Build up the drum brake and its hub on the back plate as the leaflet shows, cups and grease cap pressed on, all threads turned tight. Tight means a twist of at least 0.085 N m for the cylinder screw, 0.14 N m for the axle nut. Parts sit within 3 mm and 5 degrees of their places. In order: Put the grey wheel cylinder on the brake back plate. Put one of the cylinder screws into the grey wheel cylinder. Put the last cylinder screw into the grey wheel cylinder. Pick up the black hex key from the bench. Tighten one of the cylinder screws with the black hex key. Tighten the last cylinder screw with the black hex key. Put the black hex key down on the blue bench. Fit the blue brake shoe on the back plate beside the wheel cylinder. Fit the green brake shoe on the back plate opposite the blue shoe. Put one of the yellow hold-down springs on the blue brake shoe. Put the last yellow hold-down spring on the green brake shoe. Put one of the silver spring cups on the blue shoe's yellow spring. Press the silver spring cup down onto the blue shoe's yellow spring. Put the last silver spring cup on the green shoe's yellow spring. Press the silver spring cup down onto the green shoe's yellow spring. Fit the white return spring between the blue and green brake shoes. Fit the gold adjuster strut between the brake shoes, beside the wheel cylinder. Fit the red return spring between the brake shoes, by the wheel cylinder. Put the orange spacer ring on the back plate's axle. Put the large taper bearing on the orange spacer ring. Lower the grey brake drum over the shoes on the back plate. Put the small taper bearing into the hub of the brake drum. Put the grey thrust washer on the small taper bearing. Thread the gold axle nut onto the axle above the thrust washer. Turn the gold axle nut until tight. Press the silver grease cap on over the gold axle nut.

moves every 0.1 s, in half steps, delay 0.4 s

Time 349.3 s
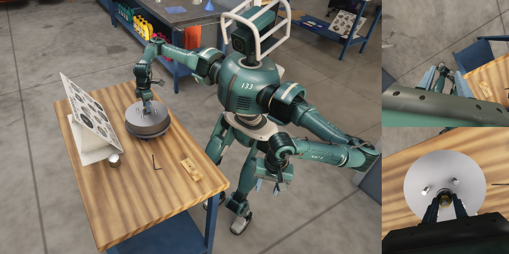C542 R446703514500600500552500414033e455655588 L565687382500600500403500526047e635656395

R498500500500384500500
R500500500500382500500
R500500498500382500500
R500500498500382500500
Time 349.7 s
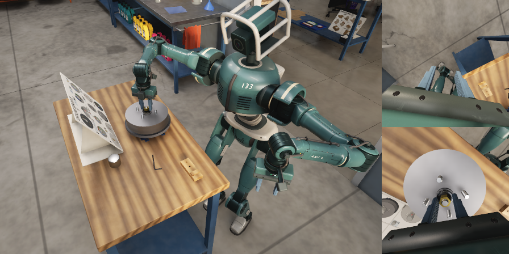C542 R445703514500600500599500485033e456654589 L565687382500600500403500526047e635656395

R498500498500384500500e502492500
R498500500500382500500
R500498498500382500500
R500502500500384500500
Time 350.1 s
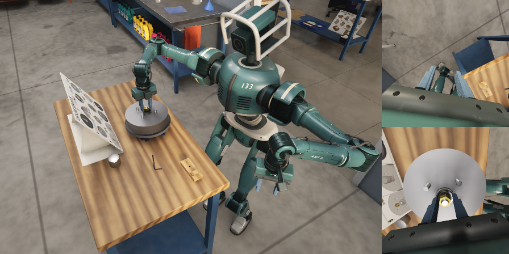C542 R445703514500600500575500566033e455655588 L565687382500600500403500526047e635656395

R500500498500384500500
R502500498500390500500
R502500498500432500500
R500500500500474500500
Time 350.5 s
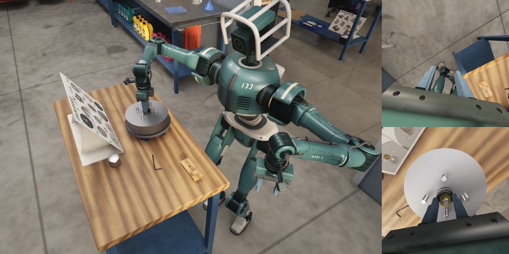C542 R445703514499600500497500600033e455654588 L565687382500600500403500526047e635656395

hold
hold
R500500500500500500467
hold
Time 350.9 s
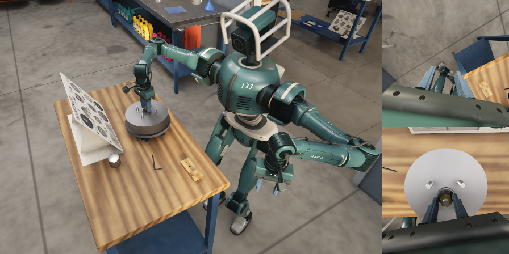C542 R445703514499600500432499573033e455655588 L565687382500600500403500526047e635656395

hold
hold
R502500500500508500500
R502500500500548500500
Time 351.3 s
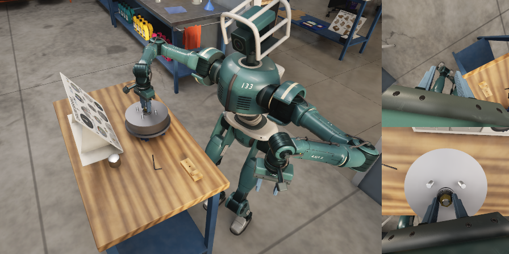C542 R445703514499600500430499572029e455655588 L565687382500600500403500526047e635656395

R500500500500590500500
R502500500500610500500
R502500502500614500500e502496500
R502500502500614498500
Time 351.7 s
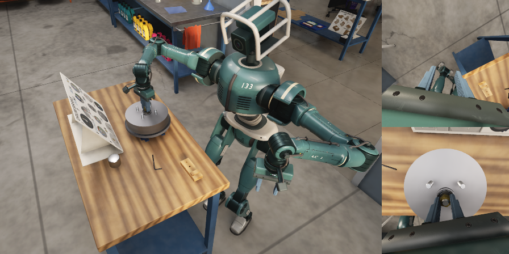C542 R445703514499600500432499573023e455655588 L564687382500600500403500526047e635656395

R502500502500612500500
R502500502500612500500
R502500500500614498500
R504500499500616500500
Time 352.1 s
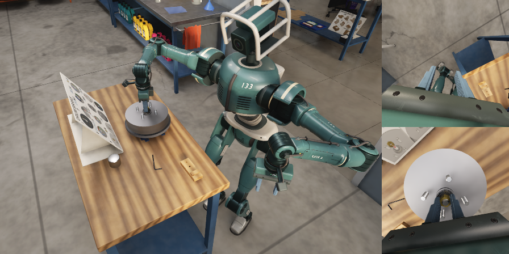C542 R445703514499600501499499600023e455655588 L564687382500600500403500526047e635656395

R504500499500614500500e502496502
R504500499500614500500
R504500499500614500500
R504500499500612500500
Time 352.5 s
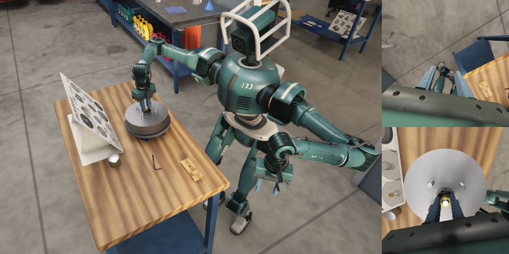C542 R445703514500600501574500567023e455655588 L564687382500600500403500526047e635656395

R504500499500612500500
R504500497500616500500
R504500497500616500500
R504500497500614500500e502494500
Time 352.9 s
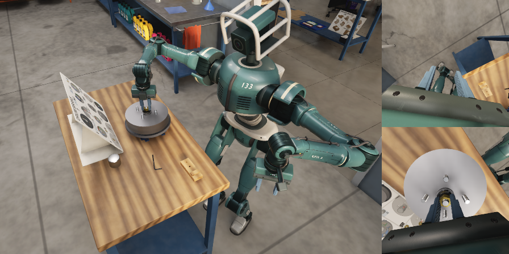C542 R445703515500600500599500489023e455655589 L564687382500600500403500526047e635655395

R504500497500612500500
R502500498500614500500
R502500498500606500500
R502500498500568500500
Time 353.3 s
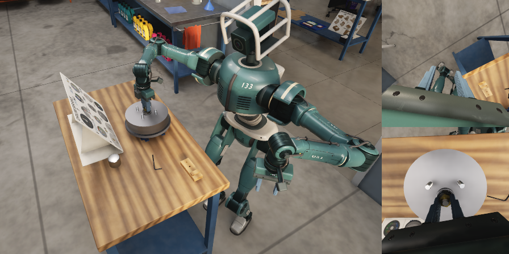C542 R445703514500600500557500418023e455655589 L564687382500600500403500526047e635655395

R502500498500526500500
hold
hold
R500500500500506500510
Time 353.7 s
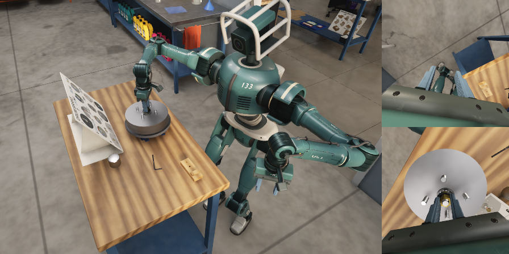C542 R445704514499600499480499402023e455655589 L564687382500600500403500526047e635655395

R500500500500506500509
hold
hold
R500496500500498500500
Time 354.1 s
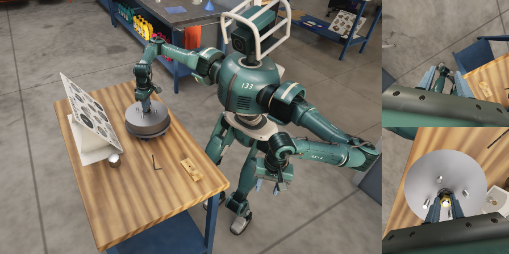C542 R446704514499600500471500404024e455655588 L565687382500600500403500526047e635655395

R500476498500488500500
R497456492498472500506
R484454470500442500500e485472472
R473466450500414500508
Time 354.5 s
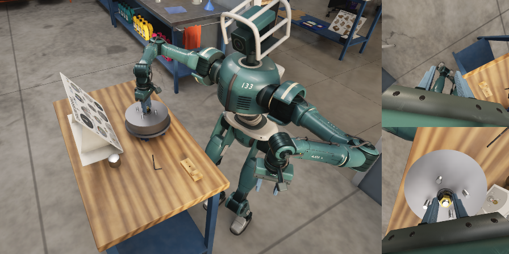C542 R446704514499600500469500405033e455655588 L565687382500600500403500526047e635655395

R469482443500400500500
R471498444500396500504
R469506441500396500500
R466510435500394500505
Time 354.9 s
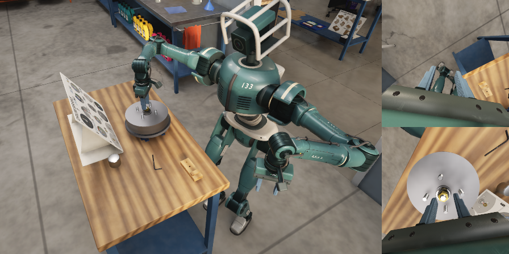C542 R445696511499600499492499400039e454652586 L565687382500600500403500526047e635656395

R462516428498394500500
R460520424498394500504e480494424
R457522422498396500500e483496418
R457522418498394500505e488498415
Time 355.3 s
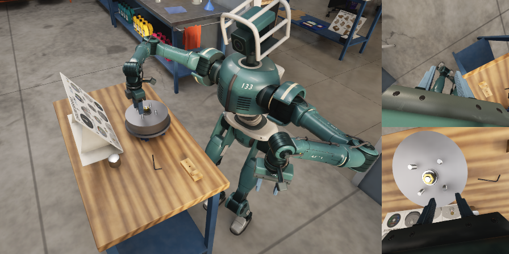C542 R438695499500600500563500422048e448647573 L565687382500600500403500526047e635656394

R459522422498396502500
R460520426498396502504
R463520434498396500500
R466520439498396500504
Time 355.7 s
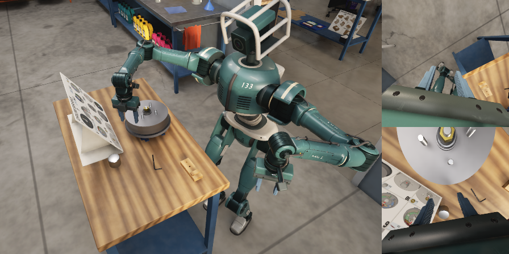C542 R429698483501600500599499490057e444646556 L564687382500600500403500526047e635655395

R470520445498404502500
R472522448500416502500
R476526456500438502500
R479528465498460500500
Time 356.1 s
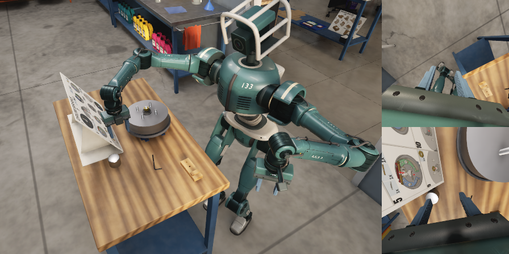C542 R421703466501600501578499563066e443648538 L565687382500600500403500526047e635655395

R489518482498480500500
hold
hold
hold
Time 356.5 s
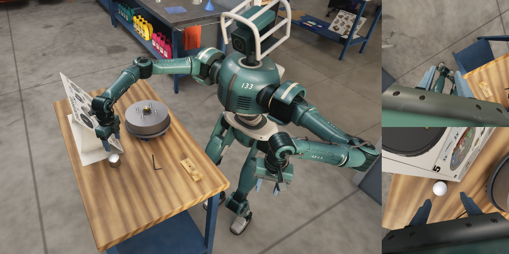C542 R415708455500600501528499596070e446652523 L565687382500600500403500526047e635655395

hold
hold
hold
R500524498
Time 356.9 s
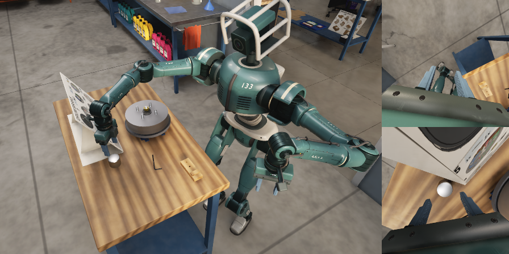C542 R414710453500600500519500598070e446654520 L565687382500600500403500526047e635655395

R500550498
R500562498
R498562498
R500554500
R500542500
